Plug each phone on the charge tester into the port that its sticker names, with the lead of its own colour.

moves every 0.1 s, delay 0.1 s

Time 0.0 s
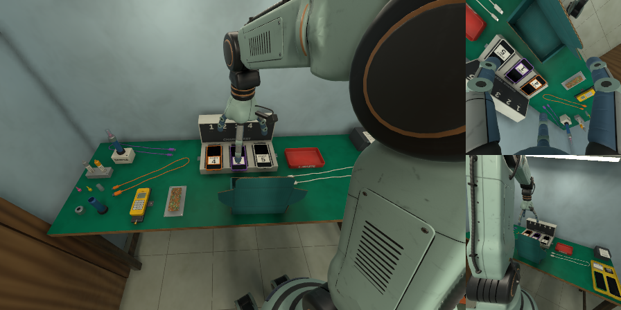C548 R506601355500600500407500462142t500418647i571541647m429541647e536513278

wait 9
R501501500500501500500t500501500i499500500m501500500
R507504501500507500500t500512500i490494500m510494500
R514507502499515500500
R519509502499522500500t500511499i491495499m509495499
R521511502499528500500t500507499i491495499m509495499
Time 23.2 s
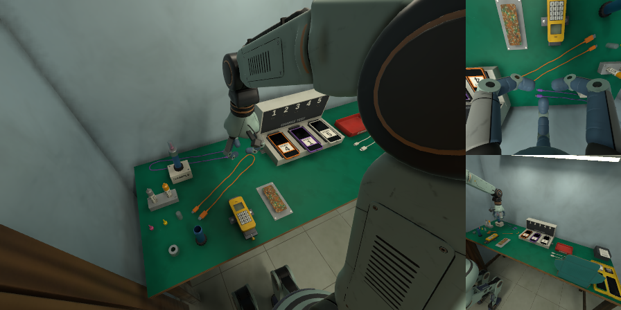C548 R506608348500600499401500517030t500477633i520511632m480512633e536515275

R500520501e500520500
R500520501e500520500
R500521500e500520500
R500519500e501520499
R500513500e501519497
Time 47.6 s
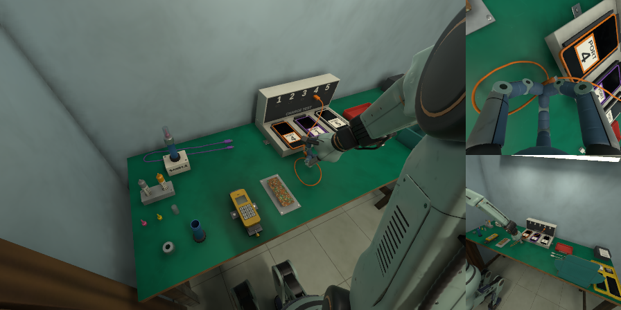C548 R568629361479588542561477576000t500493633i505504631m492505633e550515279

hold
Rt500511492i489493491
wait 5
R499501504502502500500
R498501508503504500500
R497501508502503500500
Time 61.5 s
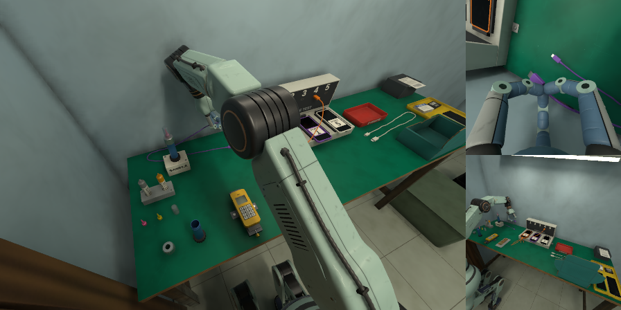C548 R490611391541591510411542480001t500493631i509504632m492504632e510551311

R500492500
R500498500
hold
hold
hold
R500490500
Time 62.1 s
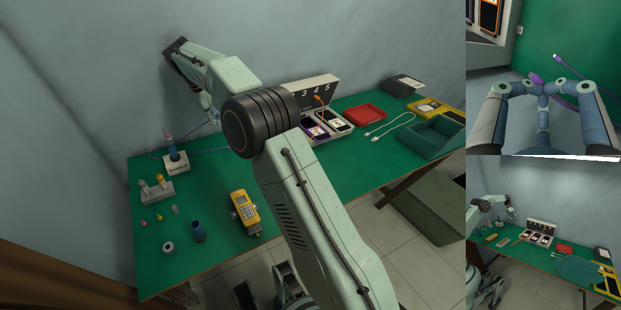C548 R490609391541591510412542480001t500493631i509504632m493504632e510551311

R500478499
R502467495
R505461490
R510465478
R514475468
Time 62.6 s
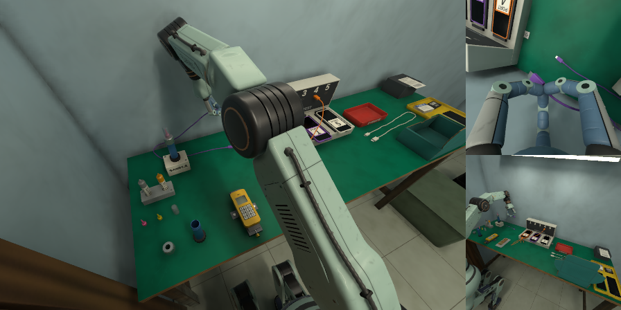C548 R492594388541591510411542480001t500493631i509504632m493504632e512544306

R515485465t500503498m507496495
R513494469t500504498i492496495m508496494
R510499476t500505497i491496494m509495493
R507500482m510495493
R504500491t500504498i492496495m509496494
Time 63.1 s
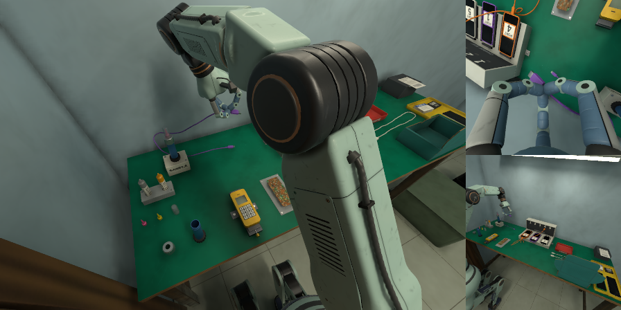C548 R498589372541591510412542480000t500493631i508504632m492504632e520528292

Rt500503499i494497496m507497496
Rm507497495
Ri493497495
Rm508496495
B500499500
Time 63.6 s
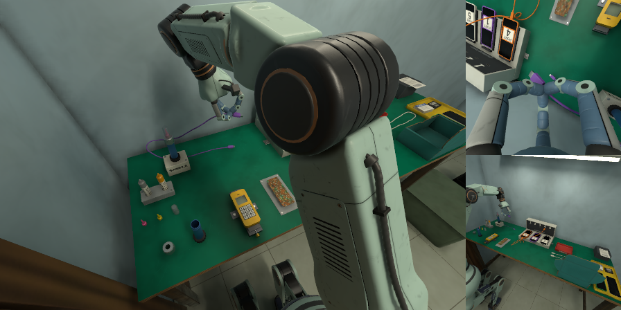C548 R499589370541591510412542480000t500493631i508504632m492504632e521527292

B501497500
Rt500504498 B501494500
B501490500
B502487500
B502484500
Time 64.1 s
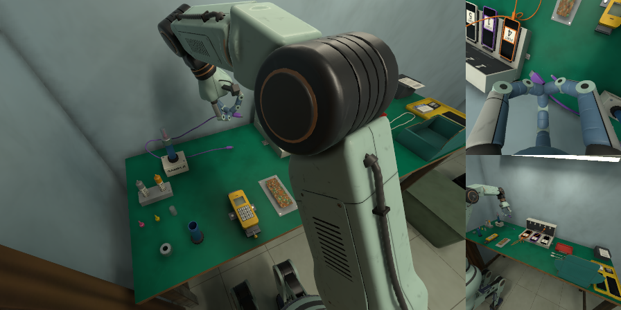C548 R499589370541591510412542480000t500494631i508504632m493504633e522527293

B503482500
B503479500
B503477500
B504475501
B504472501
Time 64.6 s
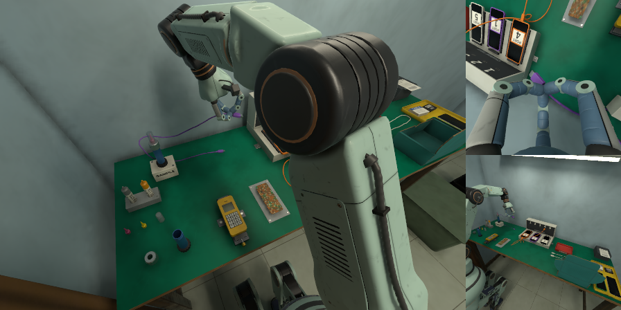C548 R499589370541591510412542480000t500494631i508504632m493504633e522527293

B504470500
R501500500 B505469500
B505467500
B505465500
B505463500
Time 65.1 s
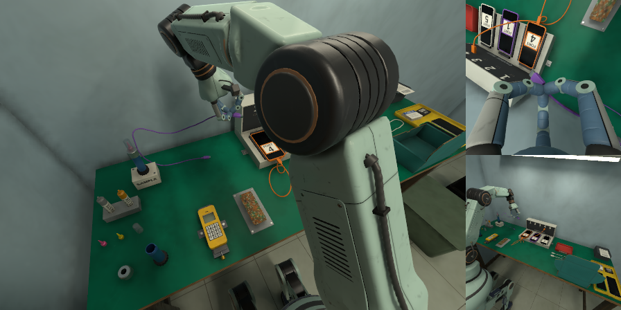C548 R499589370541591510412542480000t500494631i508504632m493504633e523527293

B505463501
B506463501
B506461501
B506460500
B505460500
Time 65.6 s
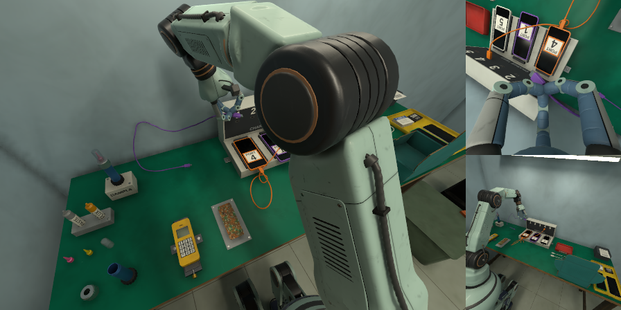C548 R499589370541591510412542480000t500494631i508504632m493504633e523527293

B506460500
B506461501
B506462501
B505462500
B505463500
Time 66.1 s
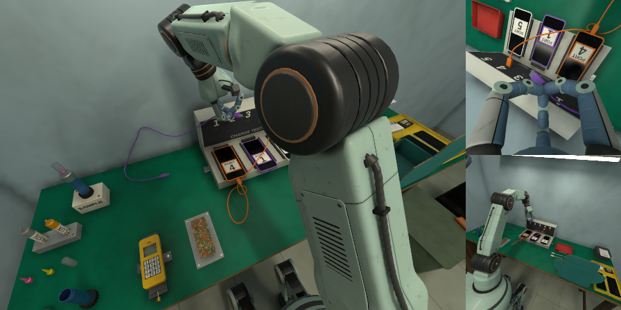C548 R499589370541591510412542480000t500494631i508504632m493504633e523527293

B505464500
B505466500
B505466500
B505468501
B504471501
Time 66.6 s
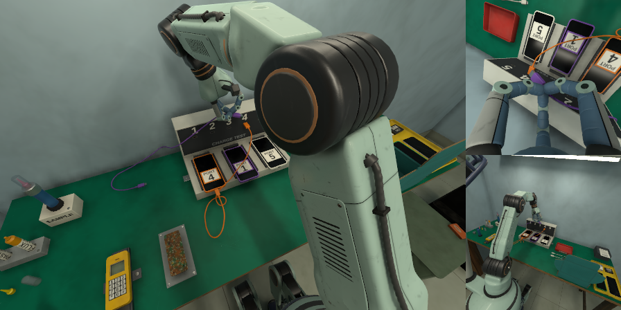C548 R499589370541591510412542480000t500494631i508504632m493504633e522527293

B504473500
B504475500
B503477500
B503480500
Ri493496495 B503482500
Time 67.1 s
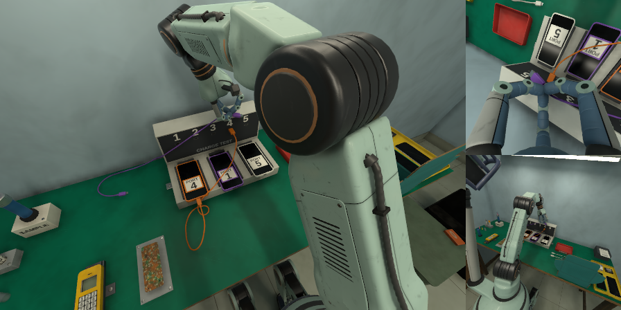C548 R499589370541591510411542480000t500494631i508504632m493504633e521527292

B502485500
B501488500
B501491500
B501494501
B501497500
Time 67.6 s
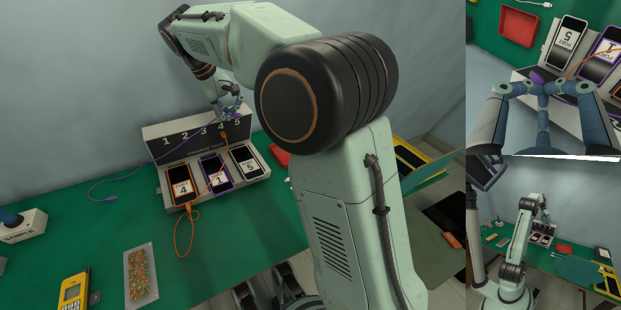C548 R499589370541591510412542480000t500494632i508504632m493504633e521527292

hold
hold
hold
hold
R493502492500498500500
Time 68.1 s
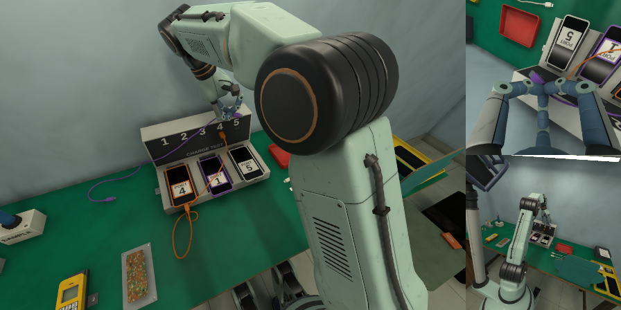C548 R499589370541591510412542480000t500494632i508504632m493504633e521527292

R485505484499495501500
R479506477498487503500
R477507474498479505500
R476508472498472506500t500504497i492496494m509496494
R476508472498468506500t500505497i491496494m509495493
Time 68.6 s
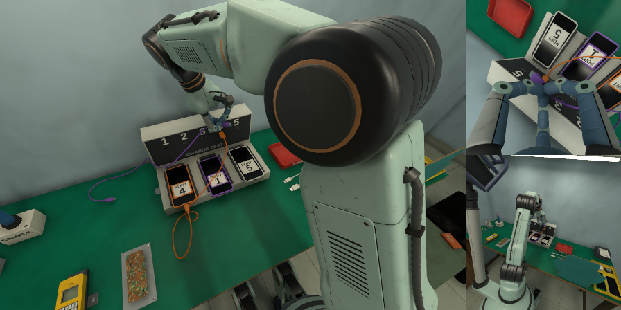C548 R488592359531593519420536453000t500494632i508504632m493504633e524521282

R477507474499467506500t500506496i490495493m510495492
R479506475501467505500m511494492
R480506476503466503500i490495492
R480507476504466502500
R480507476506466501500
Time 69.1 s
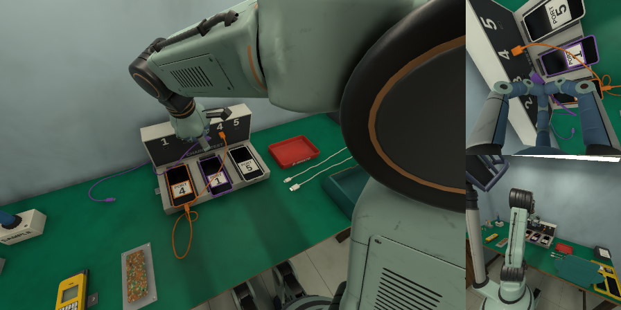C548 R475596346508594534462535414000t500494632i508504633m493503633e533514270

R480507476508467500500
R479507475509467499500
R478509476510468498500
R476511479510472497500
R475514483510476497500
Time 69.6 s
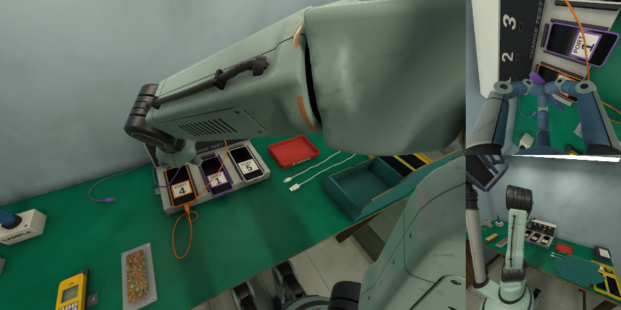C548 R462601333487586549516550415000t500494632i508504633m493503633e539511263

R476517495508481498500
R479518506506487498500
R485516512503493499500
R491511513t500505497i491496494m510495493
R497505508i493496495m508496494
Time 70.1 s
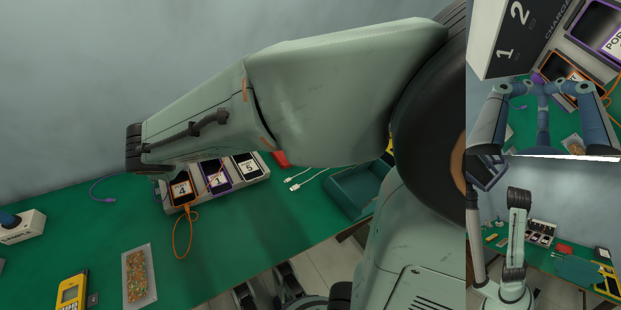C548 R453609336479582553535557426000t500494632i508504633m493503633e531513268

Rt500504497
hold
hold
R500500505503500501500
R499500510506499502500
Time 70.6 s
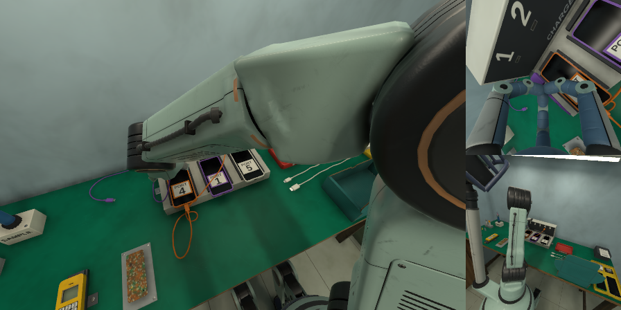C548 R452609337478581554535559427000t500494632i508504633m493503633e531513268

R498500511507498503500
R497499511508498503500
R498499510506499502500
R498500508
R499500505501500500500
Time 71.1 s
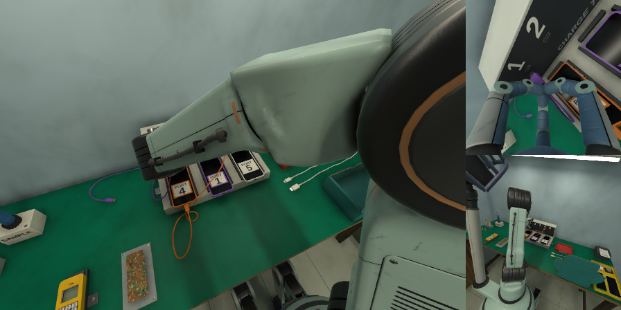C548 R451609343474574562534567434000t500494632i508504633m493503633e530514269

R499500502501500500500
hold
hold
R500500501
R499500502
R498500503500500499500
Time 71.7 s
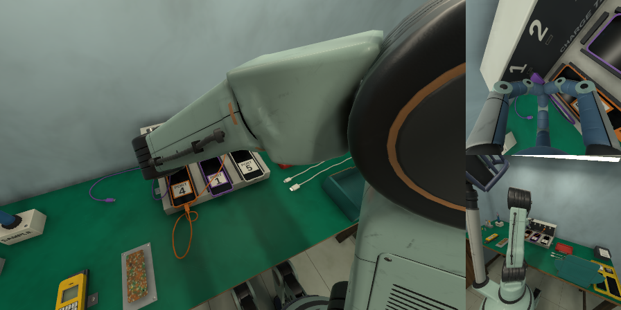C548 R451609344474573563534568435000t500494632i508504633m493503633e529514269

R498500504501500499500
R499500504502501500500
R499499504502501501500t500505497i492496494m509495494
R498500504502501502500i491495493m510495493
R497501505503502502500t500506496i490495492m511494492
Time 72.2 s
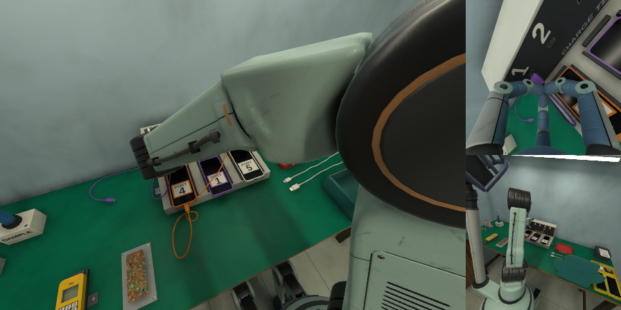C548 R450609346474572564533569436000t500494632i508505633m493504633e528515270

R497501506i489494492
R497501507502501500500
R498501508
R497500508
R497500509
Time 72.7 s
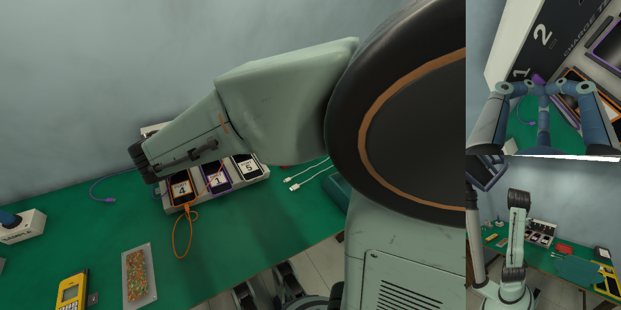C548 R450609347475570567532571438000t500495631i508506633m493506633e527515271

R497501510
R497501509
hold
hold
hold
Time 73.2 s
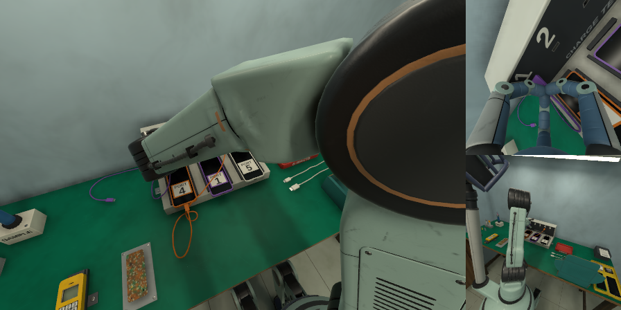C548 R449609348475570567532572438000t500496631i508506633m493507633e526516272

R498499505
R497499506
R497499506
hold
hold
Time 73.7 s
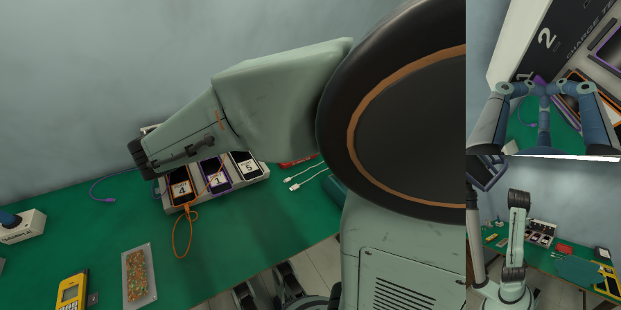C548 R449609348475570567531571437000t500496631i508507633m493507633e526516272

R499500503t500503498i491493493m509492493
R501500500t500496499i498497496m502496496
R501500499t500488502i506502499m494501499
R501499499t500486503i508504500m491504500
R501498498t500490502i509505502m491505501
R501495497t500495500i505503501m494503501
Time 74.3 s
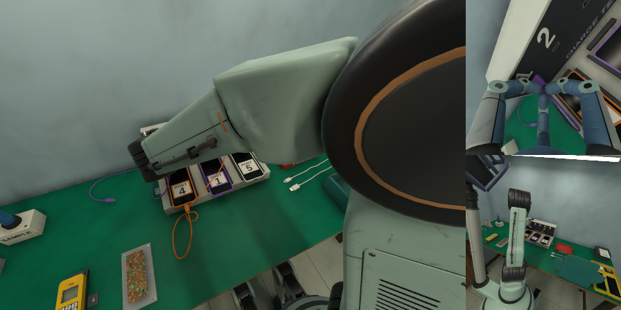C548 R450608347475570567531572438015t500484633i513508632m487507632e527515270

R502490495m498501500
R503484493
R505478490
R505475488
R503483492
